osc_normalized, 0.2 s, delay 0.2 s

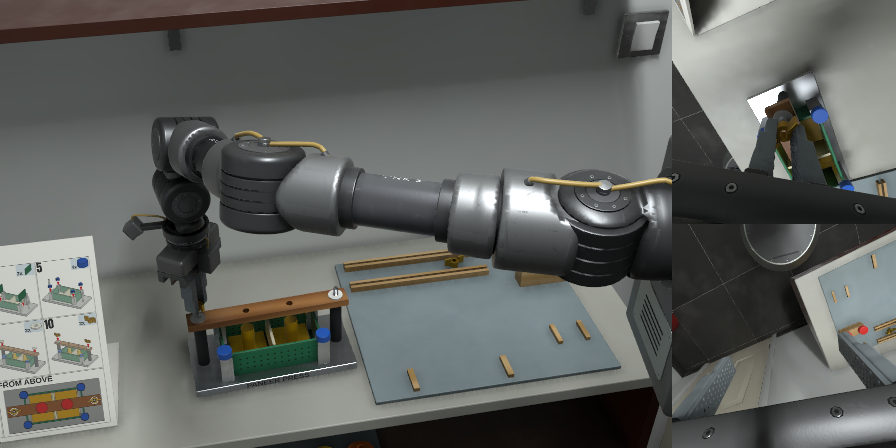R 381 -62 450, 0 0 -100, 0 100 0, 110. L 339 771 151, 0 0 -100, 93 -38 0, 16. Base. Camera -712 527 1066, 81 2 -59, 1 -100 -1

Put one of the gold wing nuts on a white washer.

[0.000, 0.000, 0.000, 0.000, 0.000, 0.000, -1.00, 0.000, 0.000, 0.000, 0.000, 0.000, 0.000, 0.99, 0.000, 0.000, 0.000]
